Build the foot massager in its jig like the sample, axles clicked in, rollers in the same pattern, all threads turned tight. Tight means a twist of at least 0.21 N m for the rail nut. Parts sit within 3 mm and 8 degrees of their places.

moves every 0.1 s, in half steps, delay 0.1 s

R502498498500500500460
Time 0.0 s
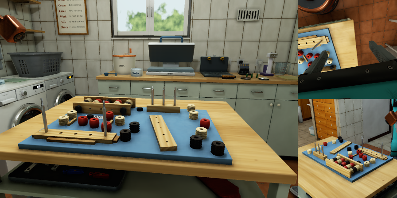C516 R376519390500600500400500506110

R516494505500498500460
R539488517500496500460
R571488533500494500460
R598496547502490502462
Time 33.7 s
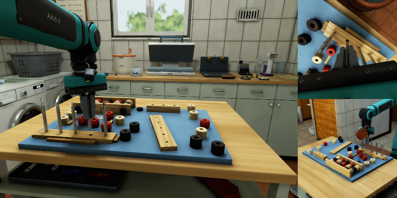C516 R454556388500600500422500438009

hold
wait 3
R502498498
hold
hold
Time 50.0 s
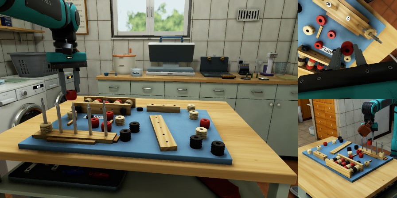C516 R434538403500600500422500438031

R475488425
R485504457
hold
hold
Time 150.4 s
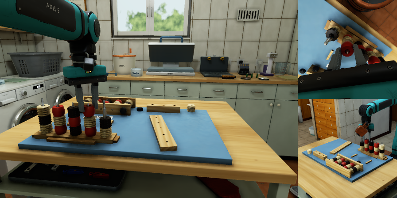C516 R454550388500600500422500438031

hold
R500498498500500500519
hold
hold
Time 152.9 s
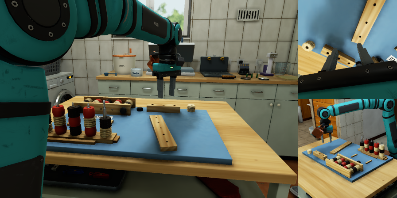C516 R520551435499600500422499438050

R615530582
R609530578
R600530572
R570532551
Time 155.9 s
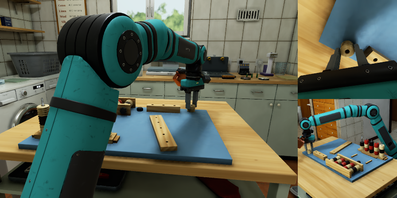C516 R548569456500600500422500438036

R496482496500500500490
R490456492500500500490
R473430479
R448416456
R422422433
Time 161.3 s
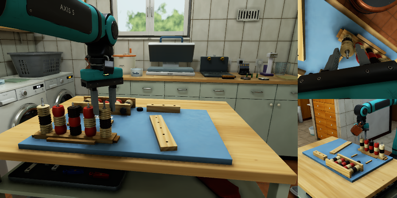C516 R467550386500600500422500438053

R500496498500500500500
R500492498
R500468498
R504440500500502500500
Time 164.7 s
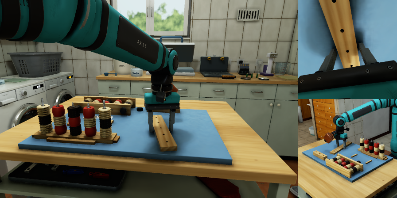C516 R511572401500600500401500488049

R498498498500500500490
R498480498500500500490
R498450498500500500490
R498412498500492500500
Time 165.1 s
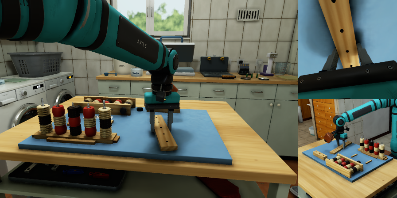C516 R511570401500600500401500488048

R496380498500480500500
R482372495500466500500
R460380493500456500500
R434402488500450500500
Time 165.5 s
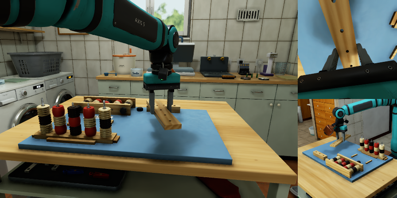C516 R510553401500600500403500476048

R415426483500448500500
R405448481500448500500
R401464480500448500500
R401472480500448502500
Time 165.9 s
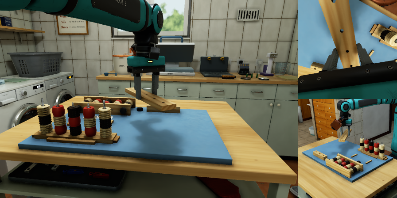C516 R496542399501600500414500449048

R401476480500448502500
R401478480500448502500
R401478480500448502500
R399480480500448502500
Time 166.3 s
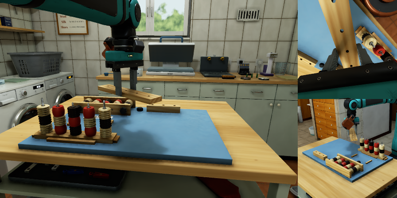C516 R478537396500600500436500423048

R397478480500448502500
R395478480500450500500
R391478478500450500500
R385484478500450502500
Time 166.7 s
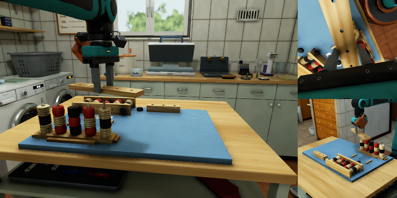C516 R461534393501600500461500408048

R379494476500450502500
R395510480500458502500
R426528485500472502500
R462532491500484502500
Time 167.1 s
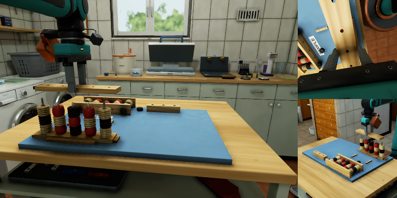C516 R445534390501600500484500401048

R486524496
hold
hold
hold
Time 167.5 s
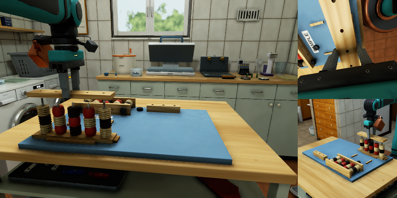C516 R442538389500600500488500401048

R500502498
R500506498
R500510498
R500510498
R500510498
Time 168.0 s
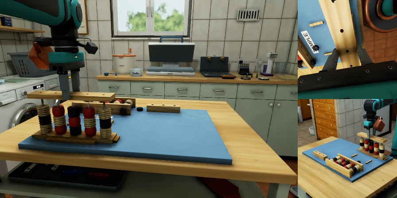C516 R442540389500600500488500401048

R500510498
hold
hold
hold
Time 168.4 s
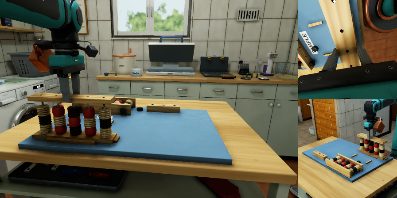C516 R442541389500600500488500401048

hold
R500508498
R500516498
R500524498
R500524498
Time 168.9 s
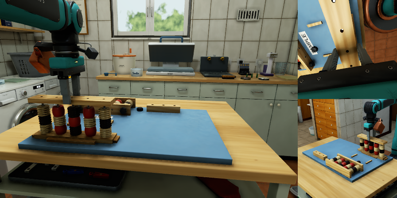C516 R442543389500600500488500401048

R500518498
hold
hold
hold
R500500498500500500514
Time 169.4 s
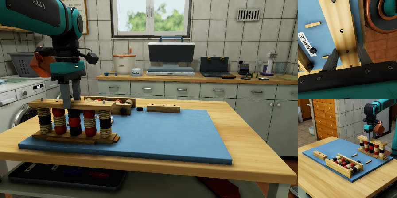C516 R442546389500600500488500401048

hold
hold
hold
R500482500
R500454500
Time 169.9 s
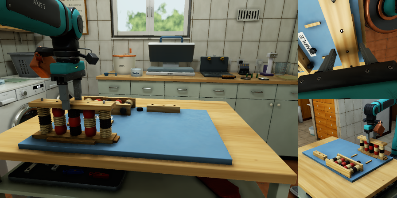C516 R442546389500600500488500401062

R499436516500492500500
R499434542500476500500
R498460568500462500500
R495494582500454500500
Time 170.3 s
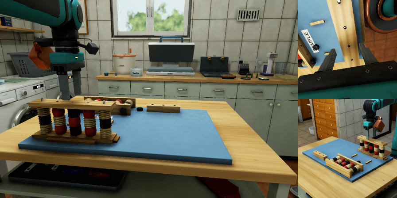C516 R442538391500600500492500400062

R495522582500450500500
R495536576500450500500
R497540572500450500500
R498542570502450500500
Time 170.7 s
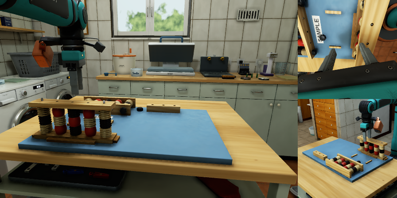C516 R441539405500600500519500402062

R498542570502450500500
R498542570502450500500
R498546570500450500500
R497550572500450500500
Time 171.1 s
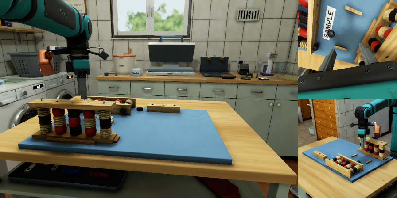C516 R441546417500600500546500411062

R498558568500452500500
R498568562500454500500
R498566546500464500500
R499556526
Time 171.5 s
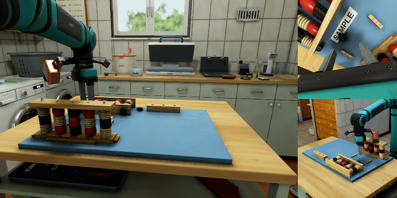C516 R440556429500600500569500428062

R500536510
R500518500502498500500
hold
hold
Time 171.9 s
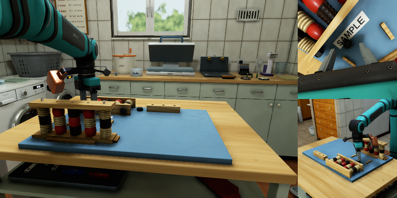C516 R440564432500600500576500435062

R500498498
hold
R500500498500500500482
R500516498
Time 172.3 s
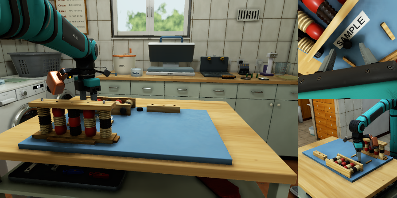C516 R440564432500600500576500435060

R500532498
R500544500
R500542500
R500530498
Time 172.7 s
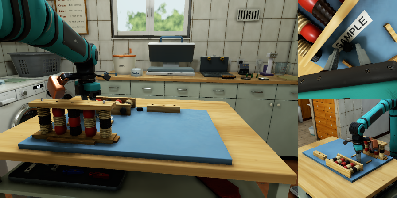C516 R440570432500600500576500435044

hold
hold
hold
hold
R502498498500500500460
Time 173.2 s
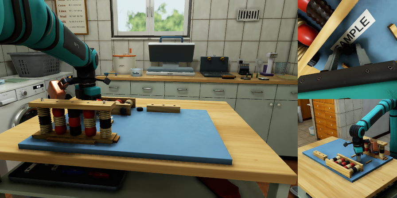C516 R440572432500600500576500435044

R502498498500500500460
R500498498500500500462
R500498498
R500482498
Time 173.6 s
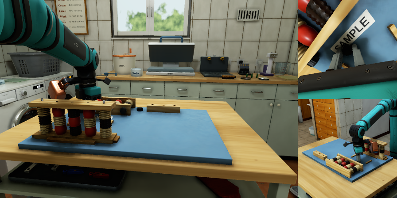C516 R440572432500600500576500435026

R500456498500498500500
R496422492500490500500
R489396478500476500500
R476388455500464500500
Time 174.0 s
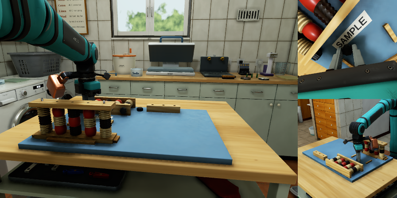C516 R440565432500600500578500437026

R464394433500458500500
R453412416500454500500
R447428406500452500500
R443442400500452500500
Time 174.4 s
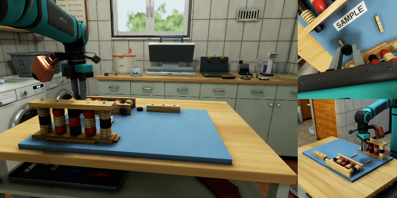C516 R433547419500600500592500460026

R442446396500452500500
R440448392500454500500
R438452390500456500500
R445466402498464500500
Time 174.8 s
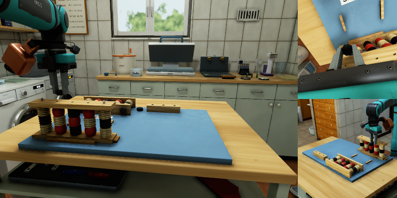C516 R423539402500600501599500486026

R459488424498476502500
R476504453498486502500
hold
R494504490
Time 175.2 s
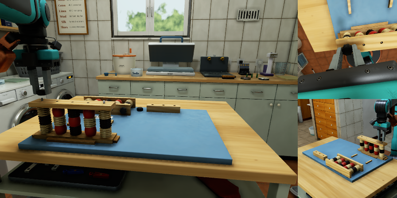C516 R418538393500600500600500497026

hold
hold
hold
R502500498
R502504498
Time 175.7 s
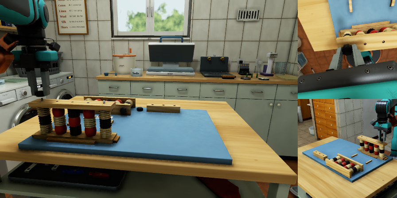C516 R417538392500600500600500498026

R502508498
R500510498
R500512498
R500512498
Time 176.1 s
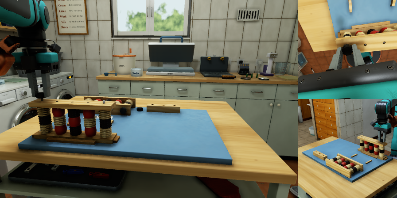C516 R417540392500600500600500498026

hold
hold
hold
R500498498500546500500
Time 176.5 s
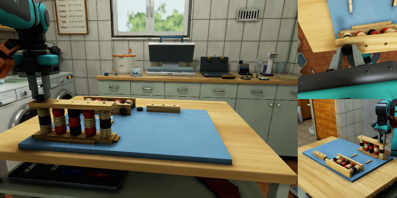C516 R417541392500600500600500498026

R500498498500592500500
R500498498500632500500
R500498498500642500500
R500498498500644500500
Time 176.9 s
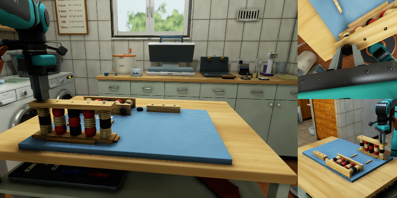C516 R417541392500600500581500442026

R502498498500644500500
R502498498500644500500
R500498498500646500500
R500498498500646500500
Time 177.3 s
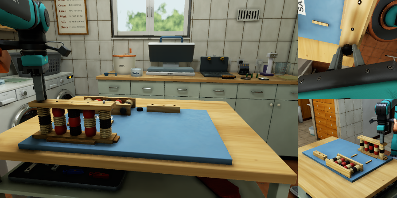C516 R417541392500600500523500403026

R500498498500646500500
R500498498500646500500
R500498498500644500500
R500498498500644500500
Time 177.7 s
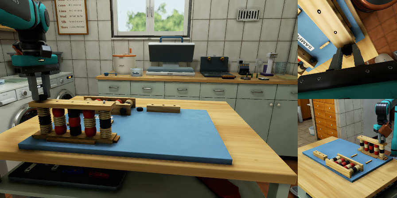C516 R417541392500600500435500424026

R500498498500644500500
R500498498500646500500
R500498498500646500500
R500498498500646500500
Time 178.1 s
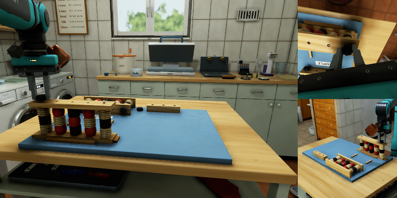C516 R417541392500600500400500496026

R500498498500646500500
R500498498500646500500
R502498498500646500500
R502498498500646500500
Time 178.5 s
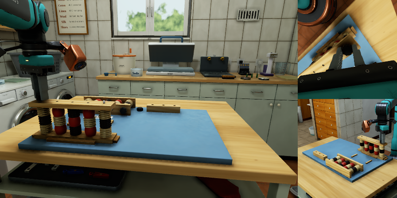C516 R417541392500600500423500564026

R502498498500646500500
R500498498500646500500
R500498498500646500500
R500498498500646500500
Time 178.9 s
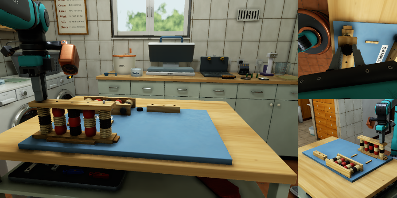C516 R417542392500600500495500600026

R500498498500644500500
R502498498500644500500
R502498498500638500500
R502498498500600500500
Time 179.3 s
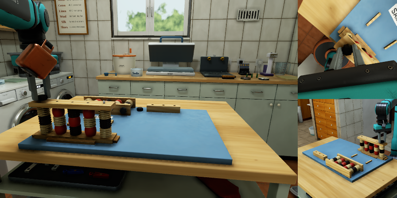C516 R417542392500600500570500571026

R502498498500556500500
hold
hold
hold
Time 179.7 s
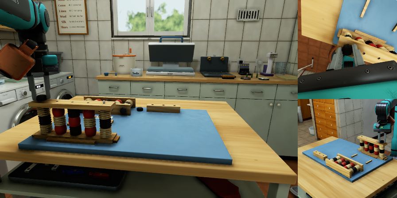C516 R417542392500600500590500544026

hold
R500498498500500500512
hold
hold
hold
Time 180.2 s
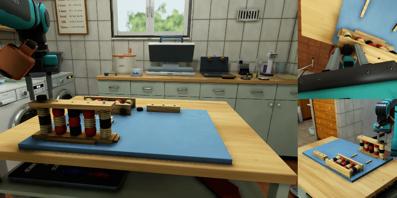C516 R417542392500600499590500544038

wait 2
R500498498502478500500
R500498498502436500500
R500498498500396500500
R500498498500372500500
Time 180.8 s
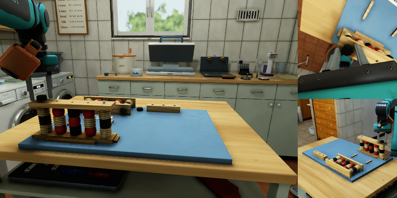C516 R417542392500600500580500560038

R500498498500364500500
R500498498500362500500
R502498498502362498500
R502498498502362498500
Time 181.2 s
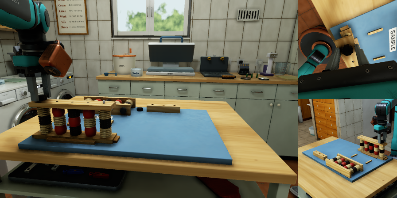C516 R417542392500600499517501599038

R500498498502362500500
R500498498500362500500
R500498498500362500500
R500498498500362500500
